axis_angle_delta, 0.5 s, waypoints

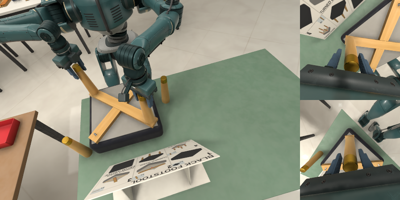R 337 -176 291, 0 1 -100, -82 58 0, 49. L 595 92 291, 0 -1 -100, -76 -65 0, 49. Base. Camera 927 110 752, -58 1 -81, 21 97 -14

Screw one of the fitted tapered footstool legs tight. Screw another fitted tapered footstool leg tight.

right position: 0.0 0.0 0.0; gripper: 0.9
left position: 0.0 0.0 0.0; rotation: -0.27 -0.26 -0.93 0.1; gripper: 0.3
